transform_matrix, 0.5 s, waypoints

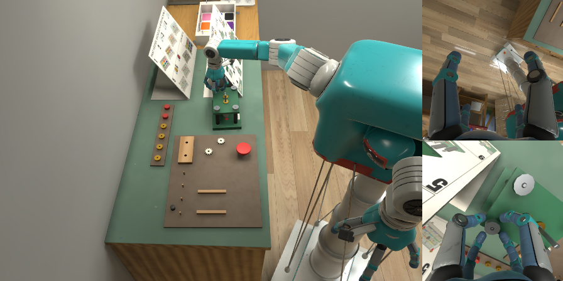R -223 -718 120, -1 0 -100, 96 28 -1, 37, tips 0 -25 123, 25 0 123, 0 26 123, -25 0 123. L 418 -7 507, 0 0 -100, 0 -100 0, 126, tips 0 73 123, 73 0 123, 0 -73 123, -73 0 123. Base. Camera 782 -120 1165, -53 -35 -77, -48 87 -6
right matrix: -0.280 0.960 -0.010 -0.223 0.960 0.280 0.000 -0.718 0.003 -0.010 -1.000 0.120; gripper: 0.037; thumb: 0.000 -0.025 0.123; index: 0.025 0.000 0.123; middle: 0.000 0.026 0.123; ring: -0.025 0.000 0.123
left matrix: 1.000 0.000 -0.001 0.418 0.000 -1.000 0.000 -0.007 -0.001 0.000 -1.000 0.507; gripper: 0.126; thumb: 0.000 0.073 0.123; index: 0.073 0.000 0.123; middle: 0.000 -0.073 0.123; ring: -0.073 0.000 0.123
base: 0.000 0.000 0.000

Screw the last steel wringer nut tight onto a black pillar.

right matrix: -0.285 0.958 -0.009 -0.223 0.959 0.285 0.003 -0.719 0.005 -0.007 -1.000 0.118
